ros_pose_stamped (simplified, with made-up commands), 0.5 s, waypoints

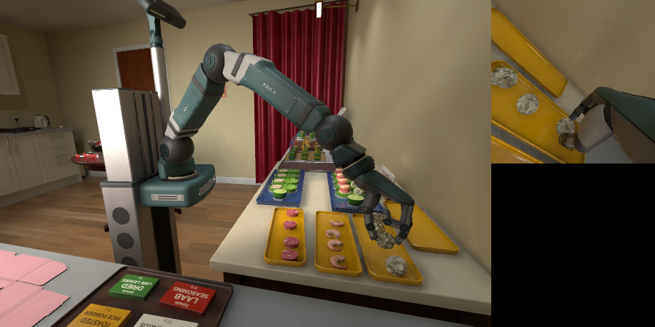R 635 -316 45, -5 -15 -99, 95 -31 0, 15, tips 15 25 124, 15 68 125, 7 43 69. Base. Camera 424 -799 314, -15 96 -23, 99 14 -4
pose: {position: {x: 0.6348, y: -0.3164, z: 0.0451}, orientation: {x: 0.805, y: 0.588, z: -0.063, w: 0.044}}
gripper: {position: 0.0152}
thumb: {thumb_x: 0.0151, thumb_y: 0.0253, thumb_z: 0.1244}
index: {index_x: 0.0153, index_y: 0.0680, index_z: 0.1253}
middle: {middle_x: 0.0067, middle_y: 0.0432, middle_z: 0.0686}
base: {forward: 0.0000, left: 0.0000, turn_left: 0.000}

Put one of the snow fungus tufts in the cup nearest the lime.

pose: {position: {x: 0.5537, y: -0.1546, z: 0.0861}, orientation: {x: 0.743, y: 0.665, z: -0.058, w: 0.053}}
gripper: {position: 0.0005}
thumb: {thumb_x: 0.0151, thumb_y: 0.0299, thumb_z: 0.1236}
index: {index_x: 0.0154, index_y: 0.0637, index_z: 0.1245}
middle: {middle_x: 0.0066, middle_y: 0.0431, middle_z: 0.0692}
base: {forward: -0.0001, left: 0.0000, turn_left: 0.000}
